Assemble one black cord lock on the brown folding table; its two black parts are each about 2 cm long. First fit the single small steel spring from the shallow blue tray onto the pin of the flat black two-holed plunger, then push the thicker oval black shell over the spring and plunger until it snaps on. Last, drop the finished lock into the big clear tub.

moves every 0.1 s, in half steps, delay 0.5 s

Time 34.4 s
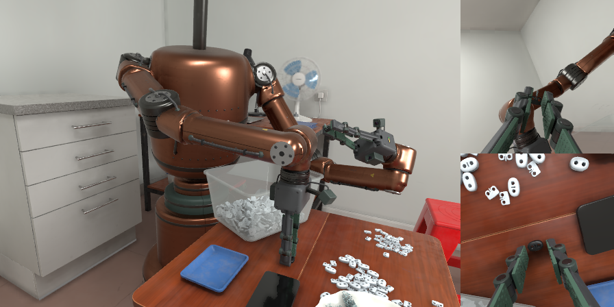C514 R539597404500600500455500411033e458520435 L570528439412463469453558566017e575573525

R498506502500500500490
R498504498500500500486
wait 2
R498504500500500500491
hold
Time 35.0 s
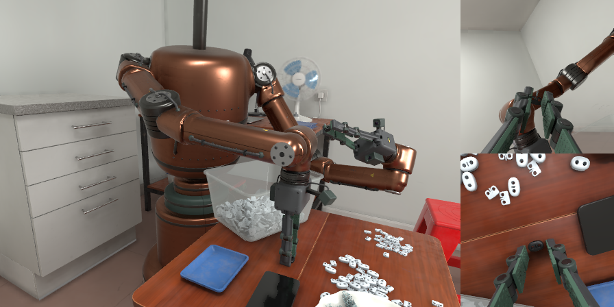C514 R539597404500600500455500411026e459520436 L570528439412463469453558566017e575573525

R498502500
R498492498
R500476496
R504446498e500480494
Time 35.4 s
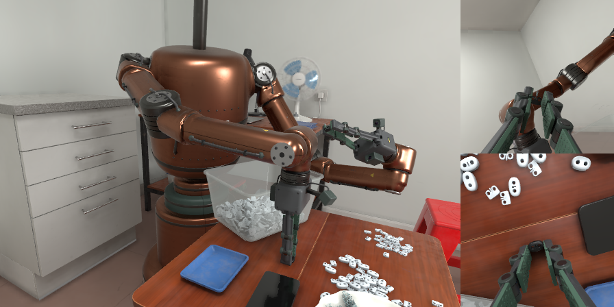C514 R539597404500600500455500411023e459520436 L570528439412463469453558566017e575573525

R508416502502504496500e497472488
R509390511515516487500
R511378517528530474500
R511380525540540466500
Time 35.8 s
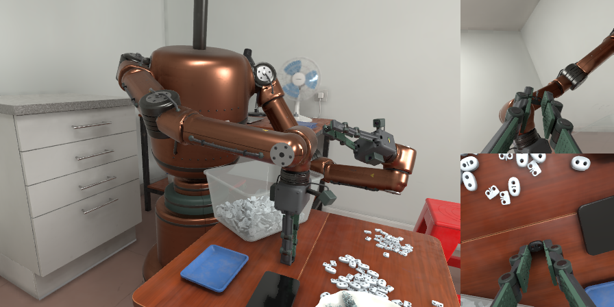C514 R539596404500600500455500411023e458519435 L570528439412463469453558566017e575574525

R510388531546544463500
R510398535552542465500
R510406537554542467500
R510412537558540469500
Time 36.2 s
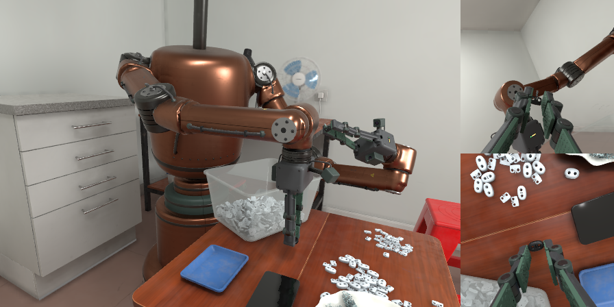C514 R540582405505600504450506413024e457516433 L570527439412463469453558566017e575573525

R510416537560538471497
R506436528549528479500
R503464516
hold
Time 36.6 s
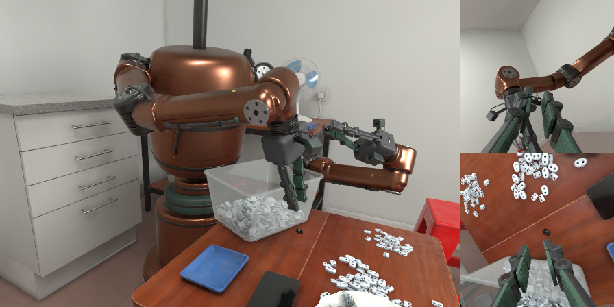C514 R543560411533590529434544439019e444518428 L570528439412463469453558566017e575573525

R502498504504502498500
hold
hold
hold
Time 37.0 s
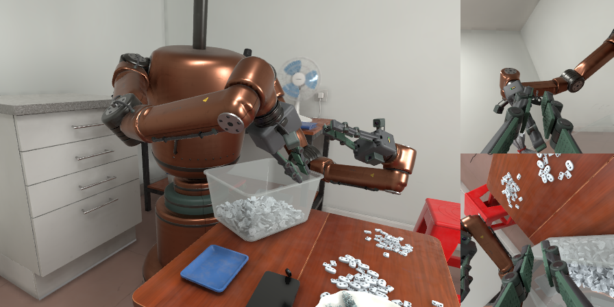C514 R544548415551574545433566467016e439524429 L570528439412463469453558566017e575573525

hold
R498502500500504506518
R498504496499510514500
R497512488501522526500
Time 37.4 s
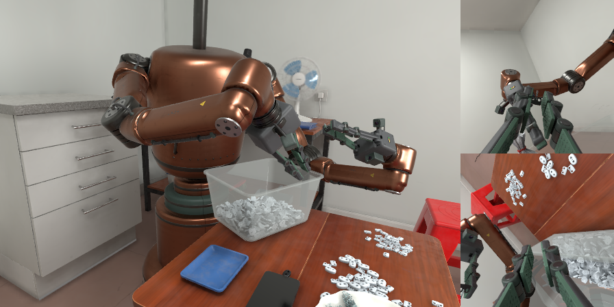C514 R544548416551573546433567469016e439524429 L570528439412463469453558566017e575573525

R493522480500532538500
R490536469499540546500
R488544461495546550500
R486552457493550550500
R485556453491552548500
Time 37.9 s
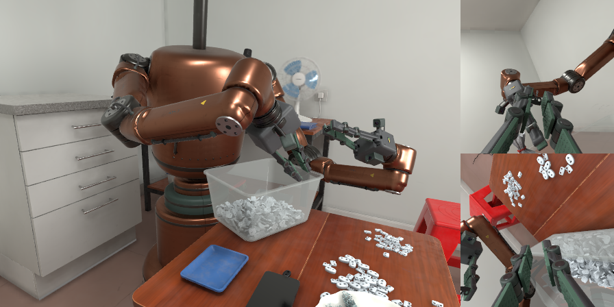C514 R544548415549575544428564471027e439523429 L570528439412463469453558566017e575573525

R485560453487554545500
R485566451485556543500
R485572451482558541500
R485580451480556539500
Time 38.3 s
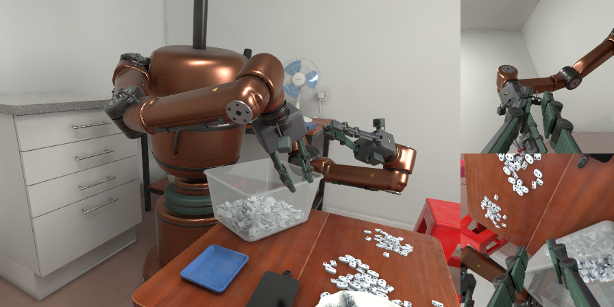C514 R542555410536587532409541492034e444515428 L570528439412463469453558566017e575573525

R487588455478552533500
R488590461480544527500
R492576473485528515500
R495554486492514508500
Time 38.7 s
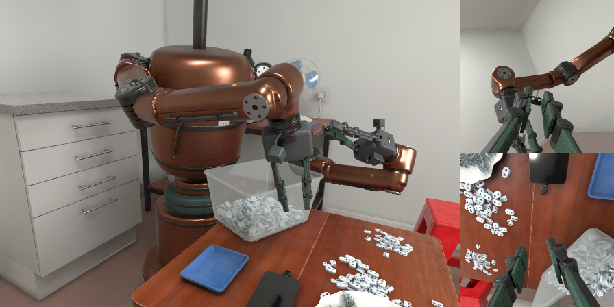C514 R540566401518597517404515522034e451511430 L570528439412463469453558566017e575573525

R498528496
R500512498
hold
hold
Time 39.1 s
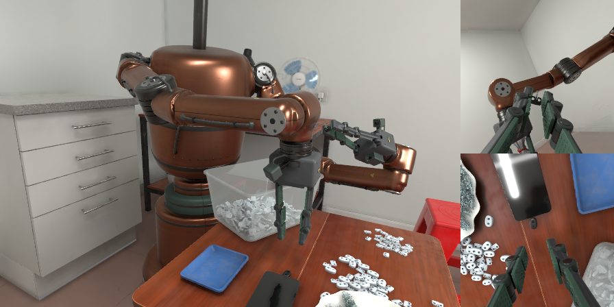C514 R537582393501600502413500550034e461511435 L570528439412463469453558566017e575573525

R500500502
hold
hold
R496518496500502500490
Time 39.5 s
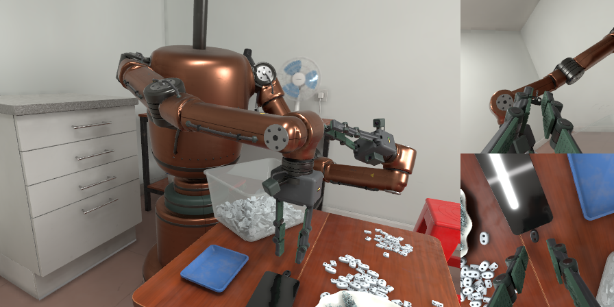C514 R537587392500600500415500553034e462512436 L570528439412463469453558566017e575573525

R494536492500506500500
R494546492
R498542494
R500532500
R500522500
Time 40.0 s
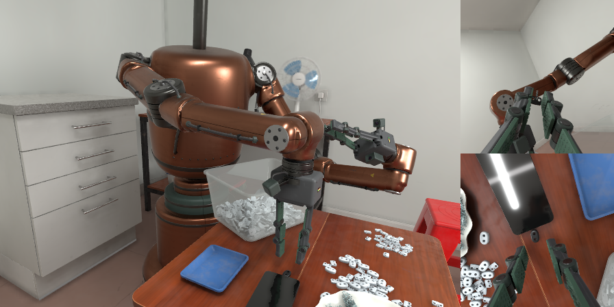C514 R537588392500600500415500553034e462513436 L570527439412463469453558566017e575573525

R500512500
hold
hold
hold
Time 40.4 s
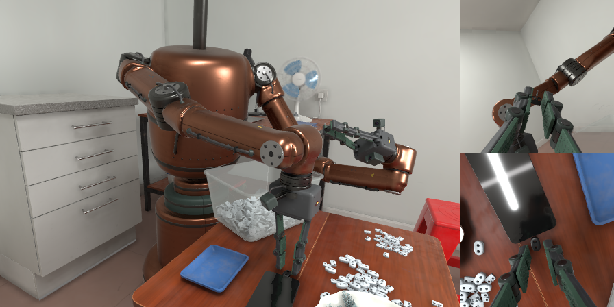C514 R537596391500600500416500555024e465515438 L570528439412463469453558566017e575573525

R500502500500500500490
R500502500500500500490
R500502500500500500490
R500502502500500500493
hold
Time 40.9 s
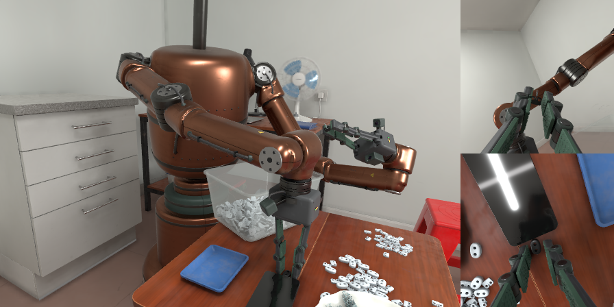C514 R536597391500600500416500555024e465516438 L570527439412463469453558566017e575573525

hold
R500498502
R500492504
R503488512
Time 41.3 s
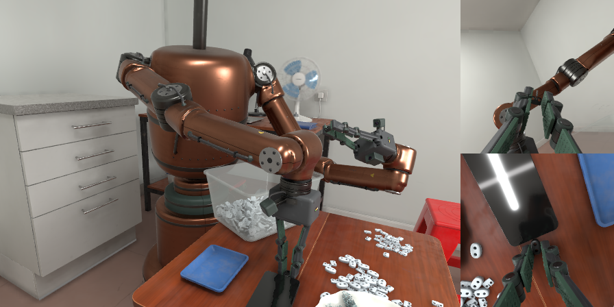C514 R537597391500600500416500555015e465515439 L570528439412463469453558566017e575573525

R509484523
R514490533
R516498537
R514508533
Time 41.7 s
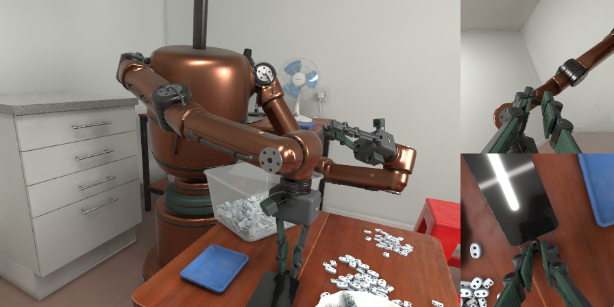C514 R537597391500600500416500555014e465516438 L570528439412463469453558566017e575573525

R509512523
R503510510
R502506504
R500502500500500500513
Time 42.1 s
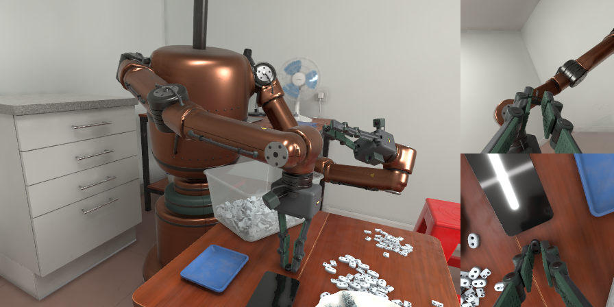C514 R539595396500600499416500555014e463516437 L570528439412463469453558566017e575573525

hold
hold
hold
hold
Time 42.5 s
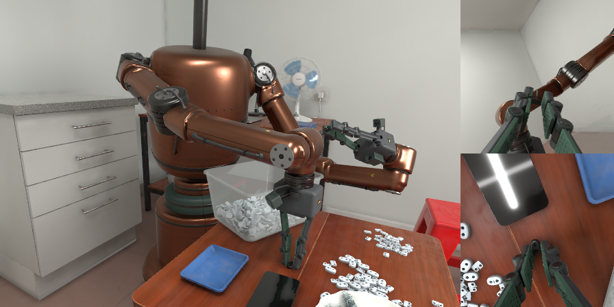C514 R540597399500600500416500555014e463518438 L570528439412463469453558566017e575573525

hold
R498494500
R498482500
R498472500500492500514
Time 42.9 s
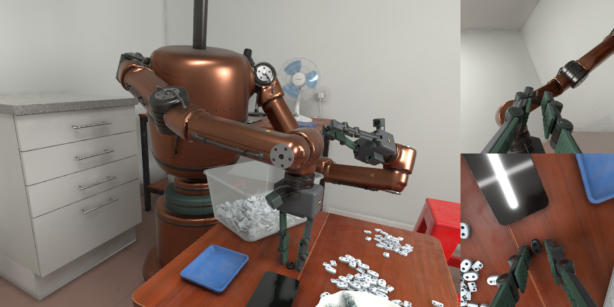C514 R540597399500600500416500555027e464518438 L570528439412463469453558566017e575573525

R500470502500476500500
R498476502500454500500
R498480500500434500500
R496480498500420500500
R494480498502412500500
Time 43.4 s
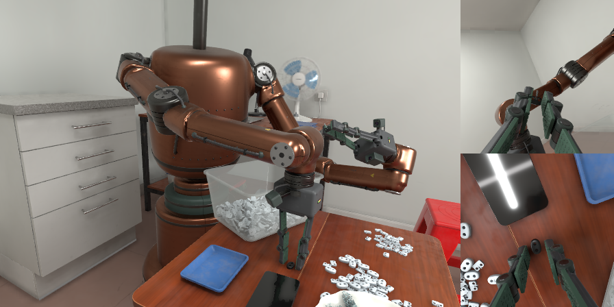C514 R540595399500600500416500554029e463517437 L570528439412463469453558566017e575573525

R494484498502410500500e492498496
R494488498500410500500e492502496
R494492498500412500500
R494492498500412500500
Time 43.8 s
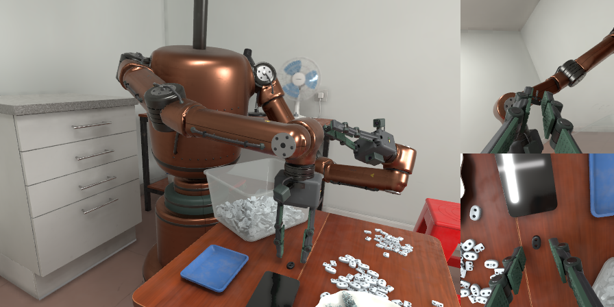C514 R540591399500600499402500522041e461515436 L570528439412463469453558566017e575573525

R494492498500414500500
R496494498500416500500
R496496500500428500500
R498498500500446500500
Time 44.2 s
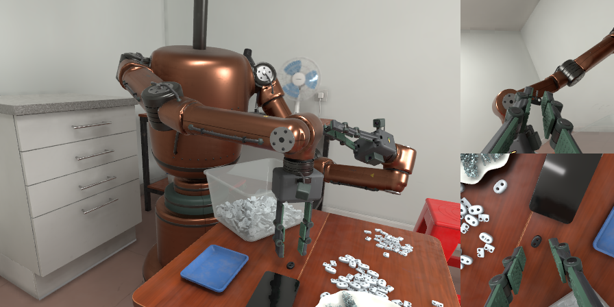C514 R539588398500600500406500467041e460515435 L570528439412463469453558566017e575573525

R498500500500468500500
R500500500500484500500
hold
R500498502
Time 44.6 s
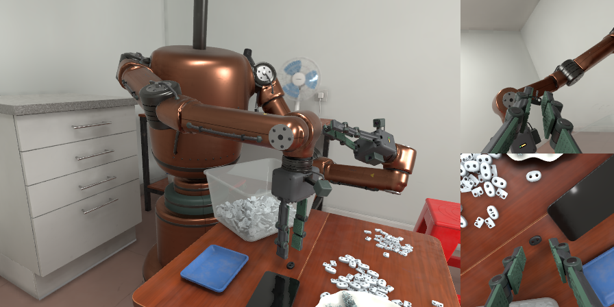C514 R538587398500600500434500425041e459513434 L570528439412463469453558566017e575573525

hold
hold
hold
R498518502500504500491
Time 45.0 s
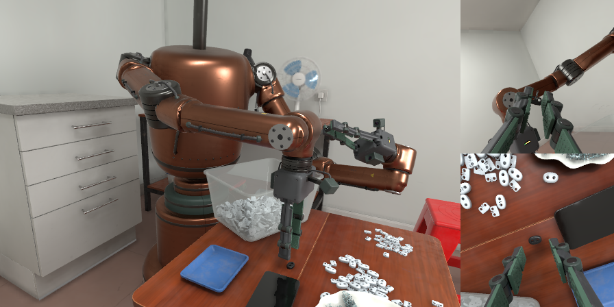C514 R538588398500600500446500416041e459513434 L570528439412463469453558566017e575573525

R498536504500508500500
R498546506
R498542504
R498530502
R498524502
hold
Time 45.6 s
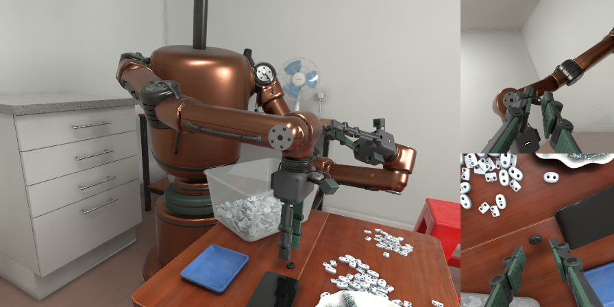C514 R538590398500600500444500417038e459515435 L570527439412463469453558566017e575573525

R500506500
R500504500
hold
hold
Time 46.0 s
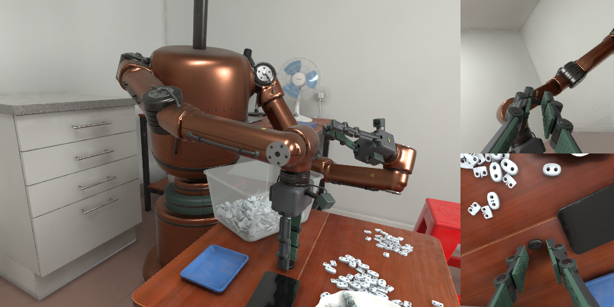C514 R537596399500600500443500418032e460518436 L570528439412463469453558566017e575573525

R500504500500500500490
R500504500500500500490
R500504500500500500490
R498504500500500500490
R498502500500500500492
hold
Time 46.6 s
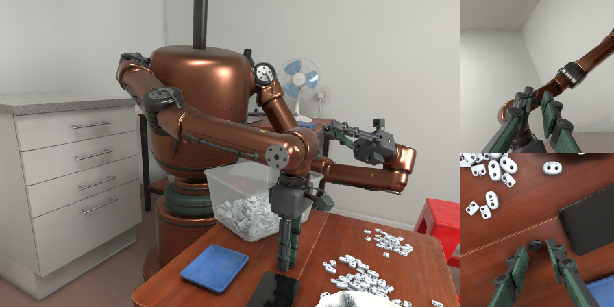C514 R537597399500600500443500418032e460518436 L570527439412463469453558566017e575573525

hold
hold
R498500500
R498492500
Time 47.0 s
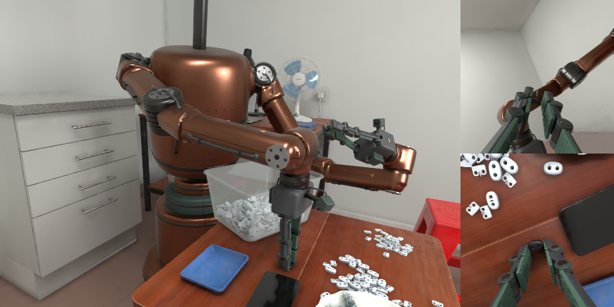C514 R537597399500600500443500418023e460518436 L570528439412463469453558566017e575573525

R498480500
R500466500
R500464500
R500476500
R500488500
hold
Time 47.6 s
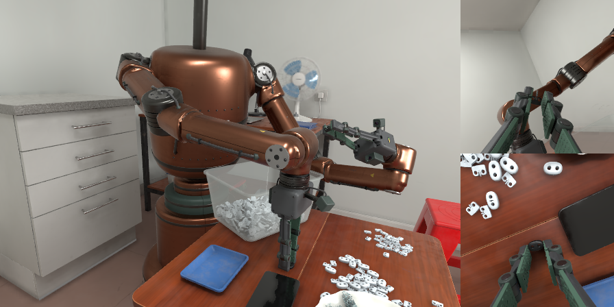C514 R537597399500600500443500418023e460518436 L570528439412463469453558566017e575573525

hold
hold
hold
R500488500
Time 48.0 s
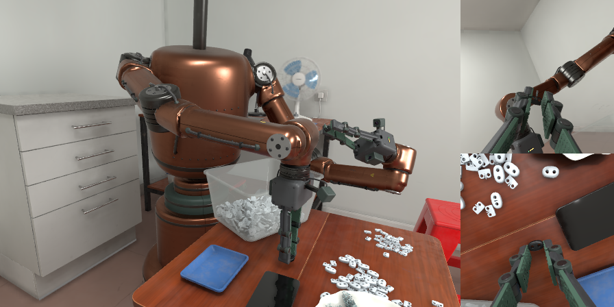C514 R537592398500600500443500418023e459515434 L570527439412463469453558566017e575573525

R502476500
R504450500500502498500
R506428506504504496500
R509408515515514485500
R511400525527524476500
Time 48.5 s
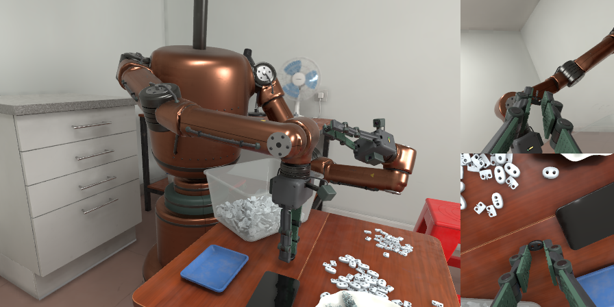C514 R537591398500600500443500418023e459515434 L570528439412463469453558566017e575573525

R510402531538532468500
R510408535542534466500
R510416537546534467500e447532487
R510420537548534469500
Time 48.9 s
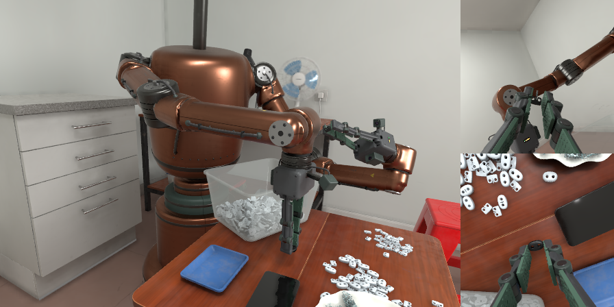C514 R538582399502600501442502419023e457511432 L570528439412463469453558566017e575573525

R510424539550534471500
R510428539552532473500
R510430541554530473500
R512434539556526475500
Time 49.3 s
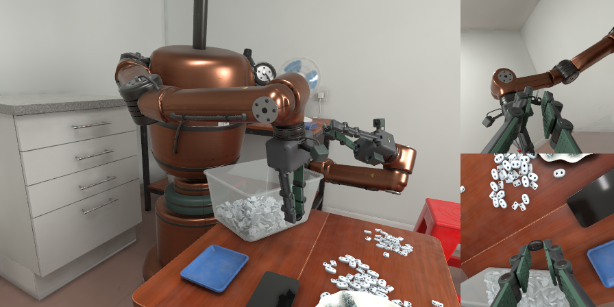C514 R540565404522596520431529434023e447512428 L570528439412463469453558566017e575573525

R512436539555524477500
R514436539557522477500
R514438541559522479500
R514440541561520479500
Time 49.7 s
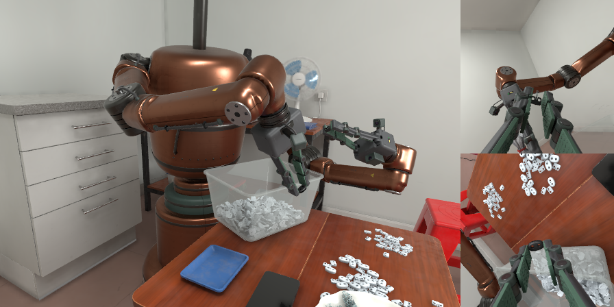C514 R542551411544581539428558462023e440519428 L570527439412463469453558566017e575573525

R516442541563516482500
R516444541563512482500
R520446543563508482500
R520450541563508484500e525572554
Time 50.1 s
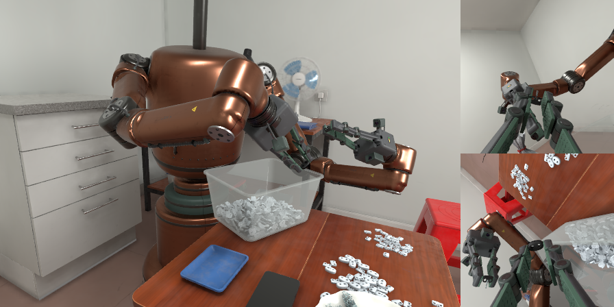C514 R544541417559561553432573491023e437526429 L570528439412463469453558566017e575573525

R524454541563504484500e531570558
R526458542561502483500e535564560
R530468538551500487500e535550554
R532478534539500490500
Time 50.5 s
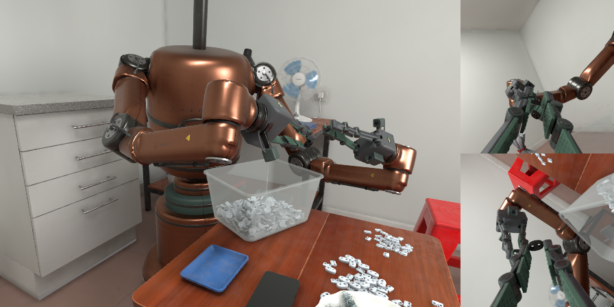C514 R547529425571528565443576530023e437540436 L570528439412463469453558566017e575573525

R529488526522498493500
R523498517
R514502509
hold
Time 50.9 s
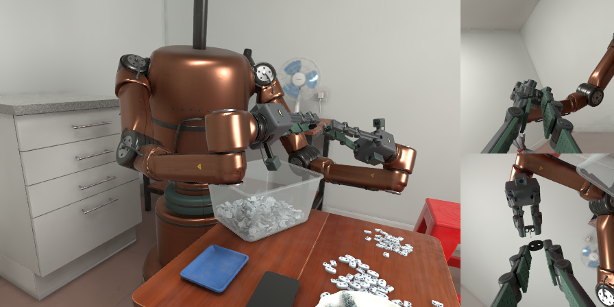C514 R551521432574496567451564559023e443551446 L570528439412463469453558566017e575573525

R502500504
hold
hold
R500498500
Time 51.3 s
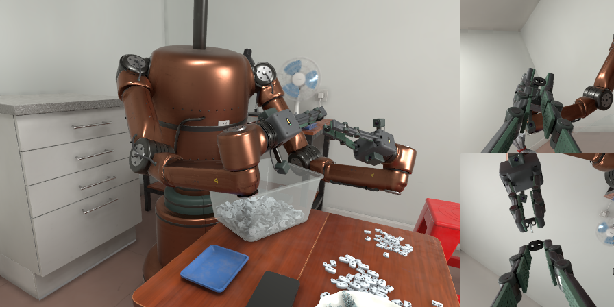C514 R556519436573484566452557567023e447553450 L570528439412463469453558566017e575573525

hold
hold
R500500500
R500502498500500498500
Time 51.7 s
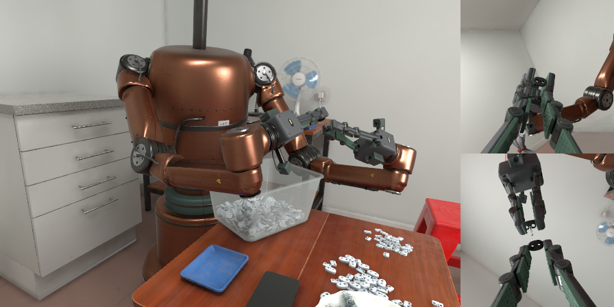C514 R557519437573484566452558566023e447553450 L570528439412463469453558566017e575573525

R502502498
R502504498
R502504498
R502504498
R502502498
R502502500
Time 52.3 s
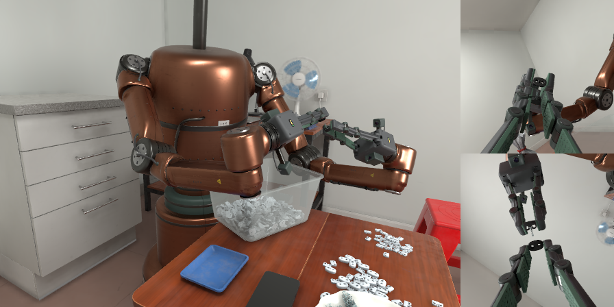C514 R557520436573483566453558566023e447553450 L570528439412463469453558566017e575573525

hold
hold
hold
hold
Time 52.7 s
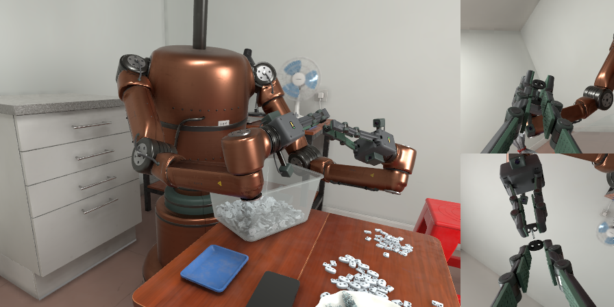C514 R557520436573483566453558566023e448553450 L570528439412463469453558566017e575573525

hold
R500500500
R502502498
R502504498
R502504498
R502504498
R502504498
R502504500
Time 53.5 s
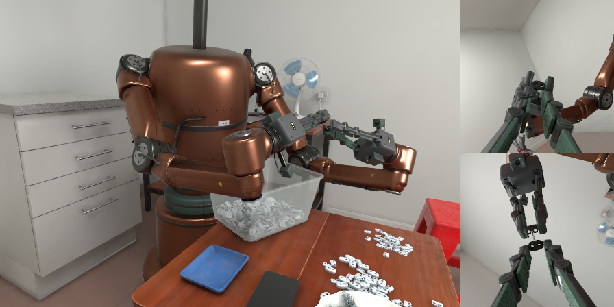C514 R558521436573483566453558566023e448553450 L570528439412463469453558566017e575573525

R502504500
hold
hold
hold
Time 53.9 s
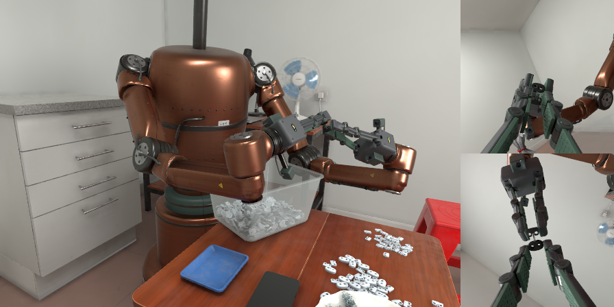C514 R558522435573483566453558566023e449552450 L570528439412463469453558566017e575573525

hold
hold
R500500500
R500502498
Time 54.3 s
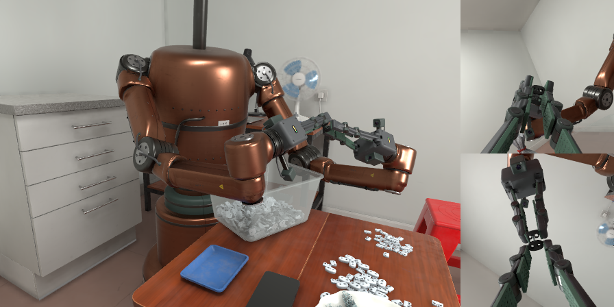C514 R558522435573483566453558566023e449552450 L570528439412463469453558566017e575573525

hold
R500502498
R502502500
R502502500
R502502500
R500502498
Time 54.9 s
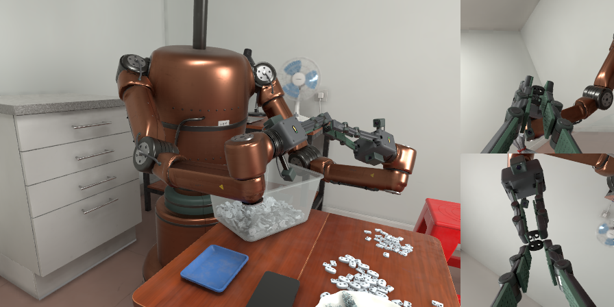C514 R559523435573483566453558566023e449552450 L570528439412463469453558566017e575573525

hold
R500502498
R500502500
hold
